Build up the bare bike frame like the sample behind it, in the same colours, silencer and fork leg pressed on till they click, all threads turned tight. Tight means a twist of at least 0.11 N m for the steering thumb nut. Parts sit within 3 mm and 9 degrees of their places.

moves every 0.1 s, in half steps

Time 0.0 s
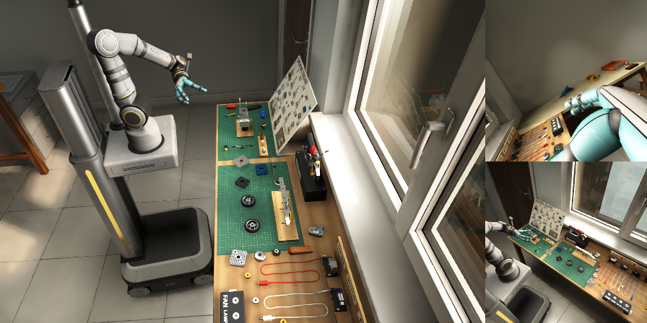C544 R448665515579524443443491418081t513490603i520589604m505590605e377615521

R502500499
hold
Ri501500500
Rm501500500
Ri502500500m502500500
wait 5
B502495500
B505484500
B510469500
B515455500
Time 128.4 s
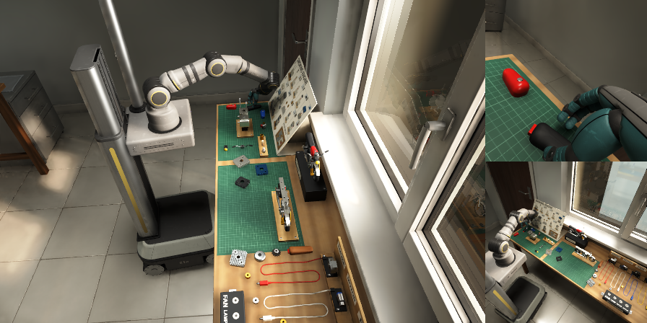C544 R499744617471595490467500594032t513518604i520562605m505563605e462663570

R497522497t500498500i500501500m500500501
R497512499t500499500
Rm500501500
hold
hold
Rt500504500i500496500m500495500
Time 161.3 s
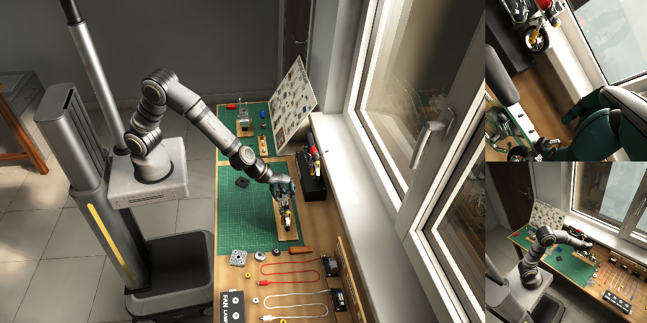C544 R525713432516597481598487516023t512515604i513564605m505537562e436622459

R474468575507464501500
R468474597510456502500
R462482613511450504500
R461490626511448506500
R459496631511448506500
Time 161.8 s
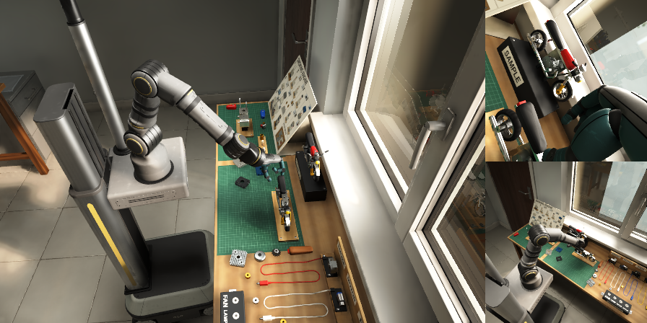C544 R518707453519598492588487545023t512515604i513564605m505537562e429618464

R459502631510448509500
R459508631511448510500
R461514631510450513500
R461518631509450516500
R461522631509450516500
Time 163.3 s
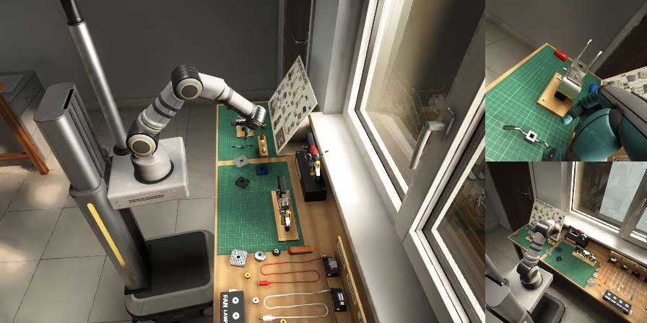C544 R492729534477597503505498600023t512515604i513564605m505537562e452632480

R480562539498480510500
R488542518498490505500
hold
R500506500500498500500
hold
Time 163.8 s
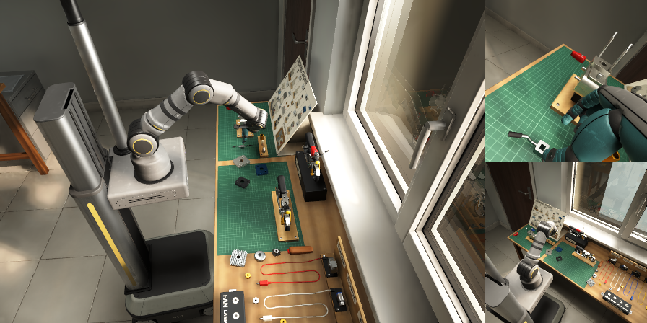C544 R489737539472596498495500600023t512515604i513564605m505537562e457640484

hold
R499508498t501503500i500498500
R499518498t501505500i500496500
R497528497t500505500i500496500
R497534497t500504500i500496500
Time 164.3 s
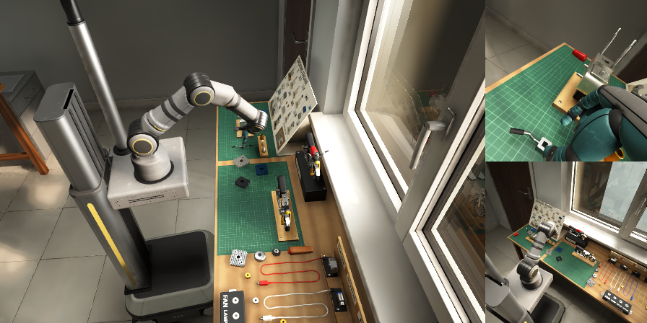C544 R489740539472596499495500600018t513518604i513561605m505537562e459641484

R497536497
R497534497t500506499i500493499m501500498
R497528499t500499500i500499500m501500500
R497522499t500504499i500496499
Rt500498501i500502501
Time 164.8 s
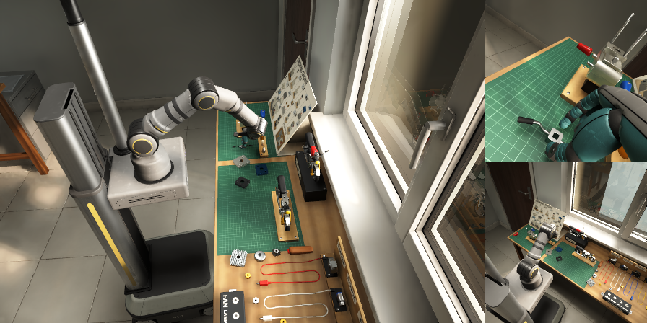C544 R488747539472596499495500600013t513522604i513557605m506536561e461645484

hold
R499500498
Rt500499500
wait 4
R499498498
hold
hold
hold
Rt500503500i500496500
Rt500505500i500493500
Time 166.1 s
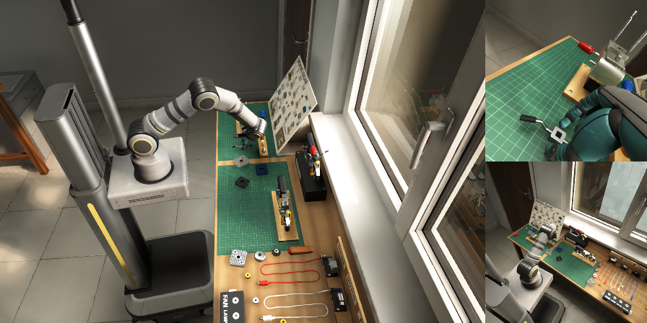C544 R488747539472596499495500600014t513521604i513558606m506536562e461645484

Rt500505500
Rt500504500i500493500m499500501
Rt500504500i501493500
Rt500504500i501493500
Rt500502499i501496498
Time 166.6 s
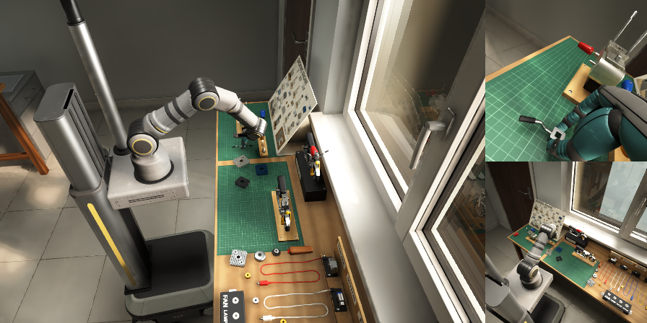C544 R488747539472596499495500600005t513525605i513550607m505536563e461645484

Rt500507498i501492497m500500498
Rt501509497i501491496m500500497
Rt501511497i501491497
Rm500500497
Rt501509498
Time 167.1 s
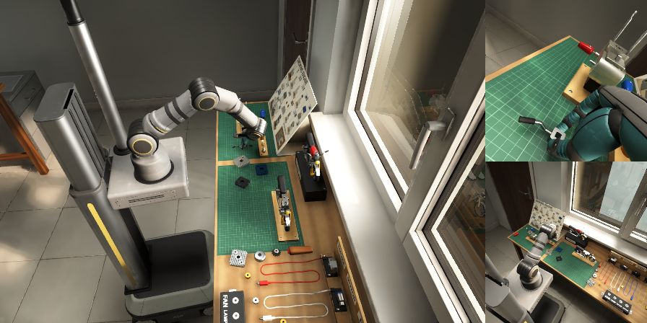C544 R488747539472596499495500600004t513526604i513549606m505537559e461645484

Rm500500497
hold
R502496499
R501486497m500500497
R501470497
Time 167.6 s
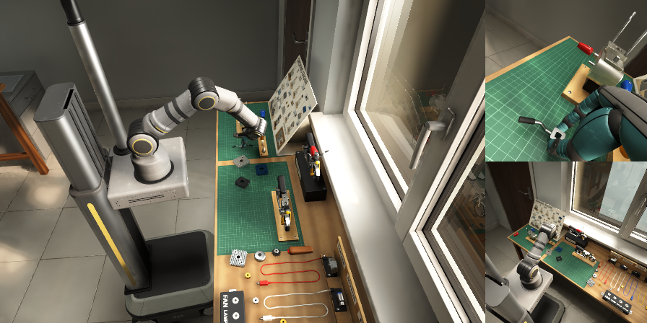C544 R488746539472596499495500600005t513526605i513549606m505537556e461645484

R500454496496504502500
R502442490491508504500m500500498
R506434478482520510500
R510430463472532517500
R516432447463546521500m500501499
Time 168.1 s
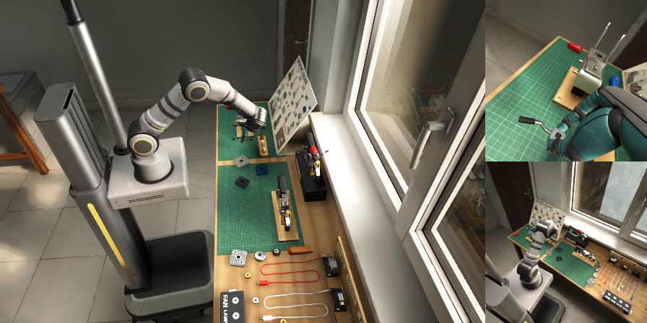C544 R489734534466594492508511599005t513526605i513549606m505537554e455637484

R521438434458556523500
R525446423455564522500
R529452417454568520500
R531458412456568515500
R533462407457568512500
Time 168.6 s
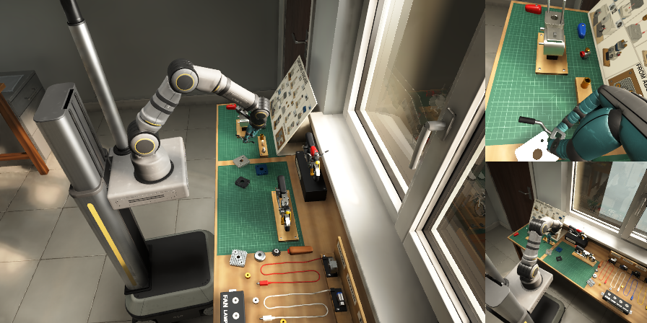C544 R494722517446583485547544576005t513526605i513549606m505538553e447629486

R536466403460570509500
R538470402461572506500
R539474404461574502500
R537478405462574499500
R539480404465574496500
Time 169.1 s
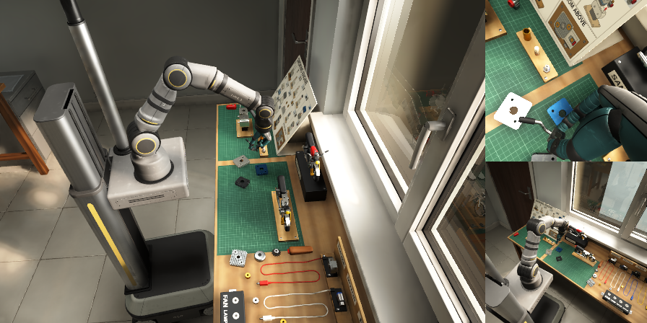C544 R501716497438578494574562527005t513526605i513549606m505538553e443626485

R540480402468574492500
R542480396468574488500
R542482396469574485500
R538484398472574482500
R537484401473574479500
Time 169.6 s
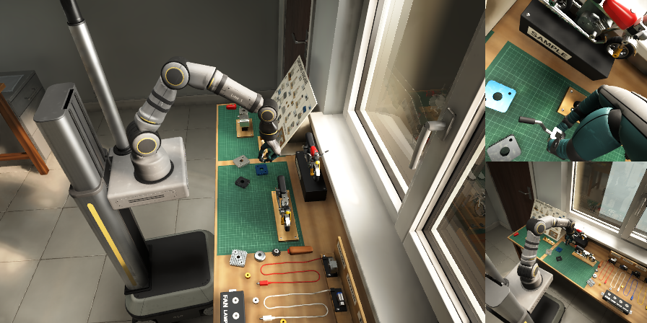C544 R510713476446584509579554470005t513526605i513549606m505538553e443626486

R537484401474572476500e502506514
R537484401475572474500
R537484396477570468500
R535484395478570466500
R533484396479568463500
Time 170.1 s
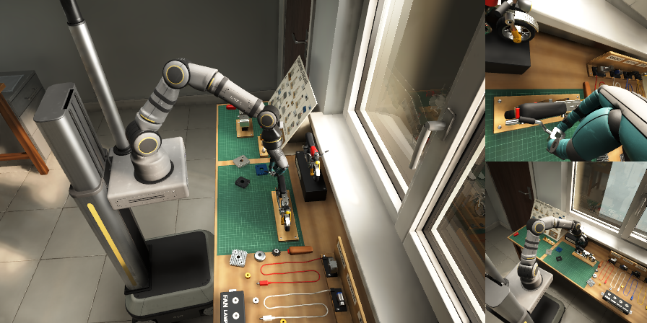C544 R518710454473595516559530425005t513526605i513549606m505538553e444628488

R531486401480568461500
R528488405483566457500
R523492407484566454500
R519498413486562454500
R514506422487556455500
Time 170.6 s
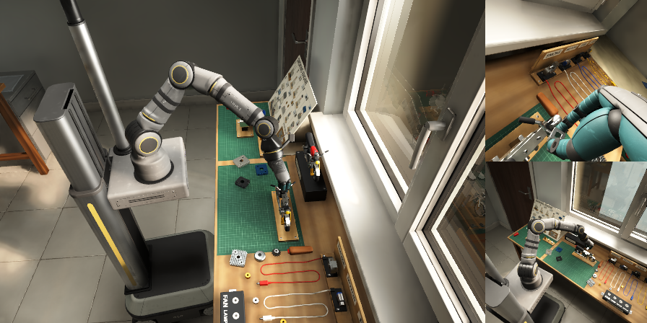C544 R525708434511599509521506403005t513526605i513549606m505538553e448632491

R508518444489544461500
R504526463492532471500t502509497i501492497
R501522482495518483500
hold
hold
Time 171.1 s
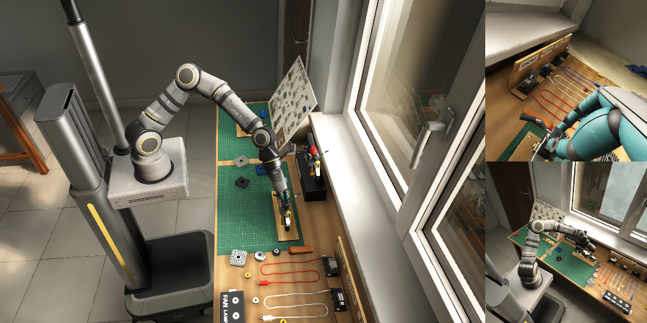C544 R526712427528596501503500400005t514526604i513549606m505538553e451637496

hold
hold
hold
R500502500
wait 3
R500502500498496501500
R501502502495492504500
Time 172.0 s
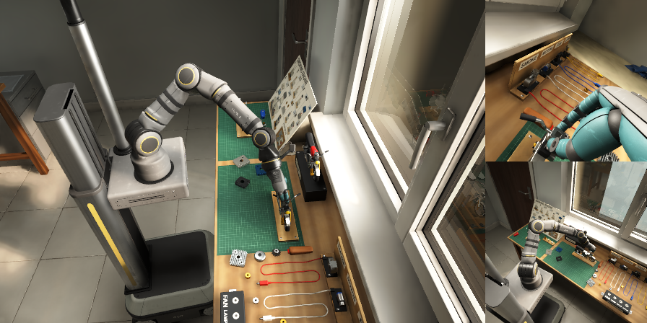C544 R526712427528596500504499400005t514526604i513549606m505538553e451637496

R501504502
R500504500
R500506500
R499506498
R500506500
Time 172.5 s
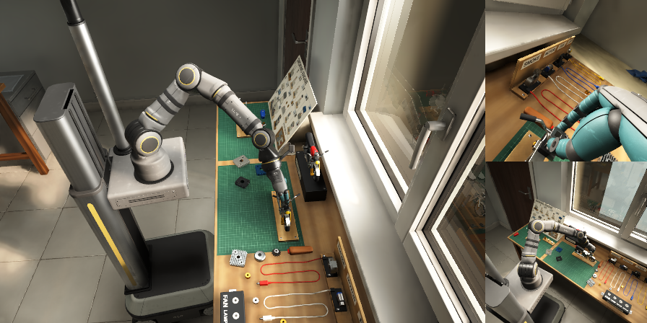C544 R526713428526596499507497400005t514526604i513549606m505538553e451638496

R502506499
hold
hold
hold
R499504498
R499510498
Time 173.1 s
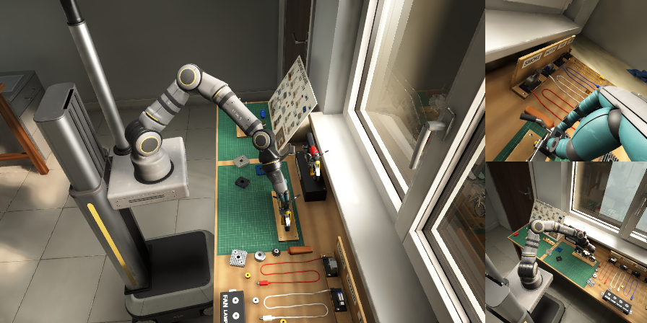C544 R526714428526596499507497400005t514526604i513549606m505538553e452638496

R499512498
R500512500t500509498
R501508497500494500500
R501506497499488498500
R501502497500494500500
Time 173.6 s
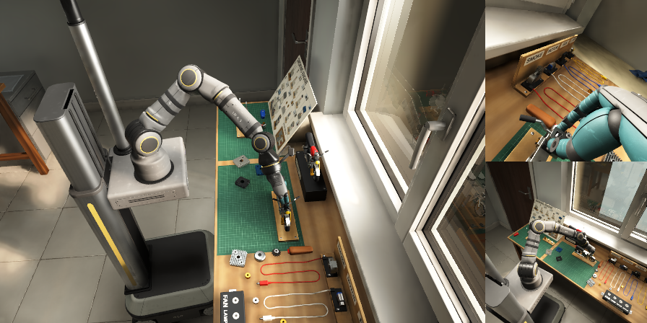C544 R526717427526596500510497400005t513526604i513549606m505538553e452639496

R501502502500504500500
R502502504500516500500
R500500504500516500500
R498500501500502500500
R497500499500484500500
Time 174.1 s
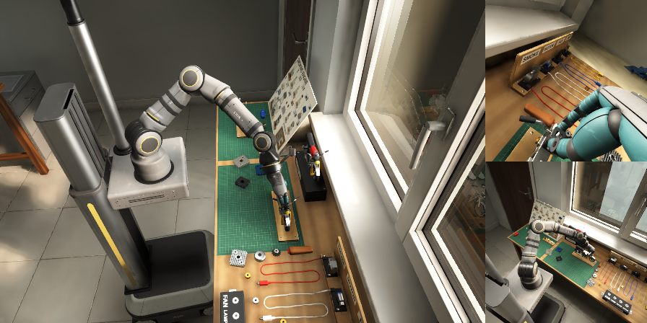C544 R526717428526596498504497400005t513527604i513550606m505538553e453640497

R498502496500486500500
R500502496500498500500
R502504499500506500500
R501504502500506500500
R500506500
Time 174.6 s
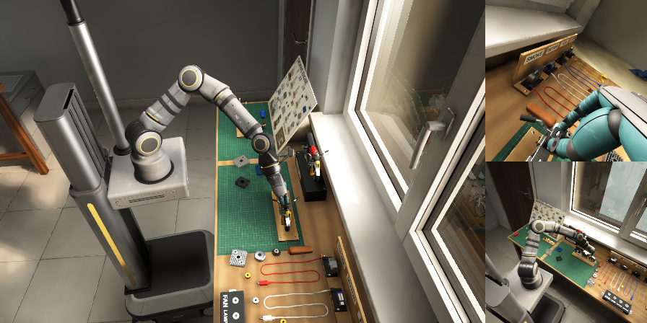C544 R526718428527596499508497400005t513527604i513550606m505538553e453640497

R500506500
hold
hold
hold
Rt500506498i501493498
Rt500502499i500498499
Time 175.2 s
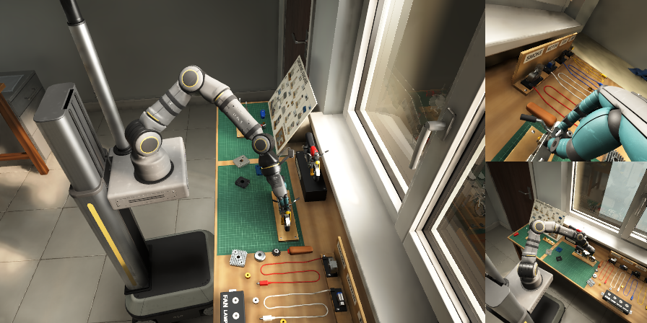C544 R526718428527596499507497400005t513527604i513550606m505538553e453640497

Rt500499500i500501500
Rt500499500i500501500
Rt500498500i500502500
Rt500497500i500502500
Rt500496500i499504500
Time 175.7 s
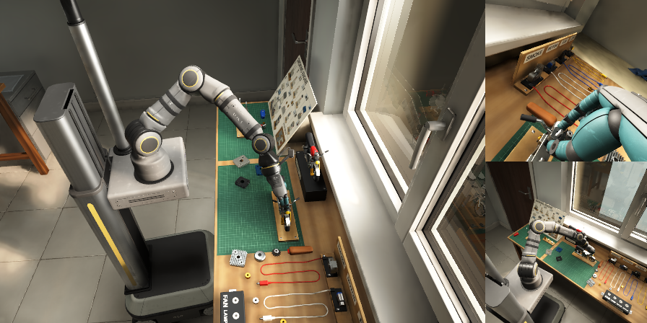C544 R526718428527596499507497400009t513524604i513552606m505538553e453640497

Rt500497500i499504500
Rt500499500i499505500
hold
hold
R499496498i500504500
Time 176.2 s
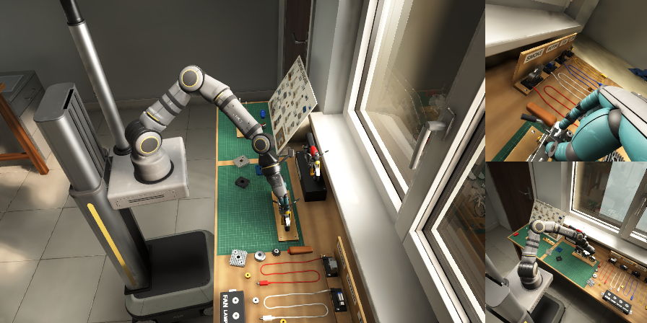C544 R526718428527596499507497400013t513522604i512556605m505538553e453640497

R499488498
R497476499i500501500
R496470500m500499504
R496476500i500498500m500499506
Rm500498505
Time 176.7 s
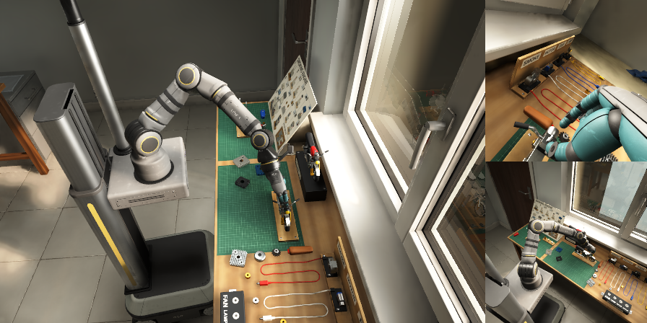C544 R525714428527596499507497400013t513522604i512557605m505537557e451638497

Rm500498504
R502498499m500499503
Rm500500502
Rm500501503
Rt500497501i500504501m500501506
Rt500487502i501515502m499502518
Rt500476501i503525501m499519536
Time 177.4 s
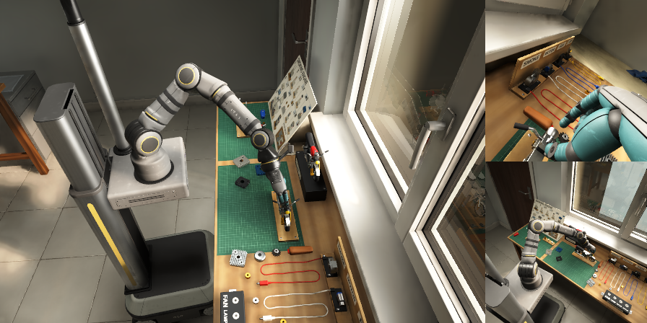C544 R525713428527596499507497400017t513519605i513561606m505535567e451638497

Rt500472498i507527498m498546539
Rt500478497i506519497m500547527
Rm501538509
Rm502519500
Ri501502499
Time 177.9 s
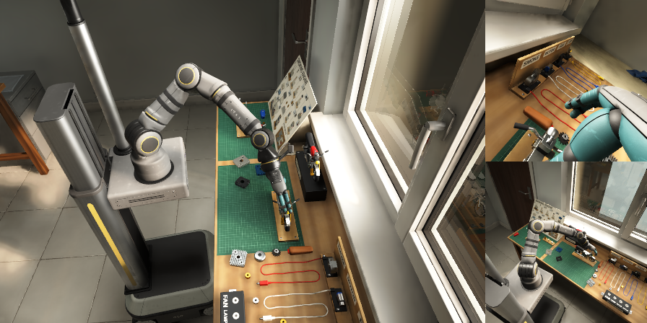C544 R525713428527596499507497400081t512490603i519589604m505586605e451638497

hold
R499498498t500502501i501498501m500496500
R498488496501500502500t500508501i500493500m500490500
R494478492500500504500t500511501i500489500m500488500
R490472478499502512500t500512501i500490500m500488500
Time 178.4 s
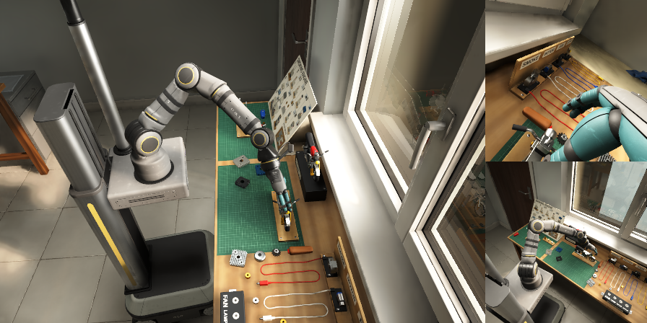C544 R525712427526597499507497400073t512495604i520580606m505581605e451637496

R486476463498502516500i500490499m500488500
R479490442499502522500t500506499i500489500m500488500
R472506421499502527500t500503498i500490500m500495500
R465522400499502529500t500506499i500495500m500495500
R460536384501502528500t500499500i500499500m500499500
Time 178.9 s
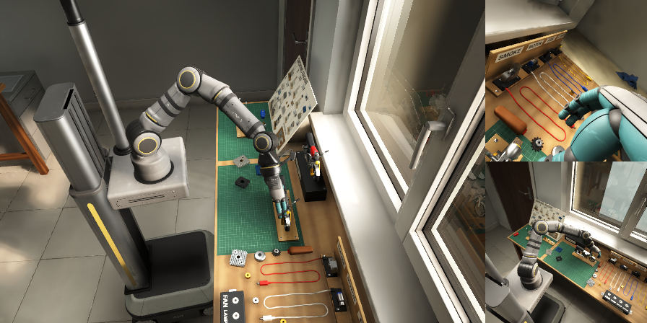C544 R520711414510600498506497400048t513506605i520566605m505568605e454638489

R455544373504504524500t500504500i500497500m500495500
R454548370506504519500t500502500i500499500m500498500
R453550368506506513500t500504500
R455550367503508507500t500505500
R453550368501510502500t500501500
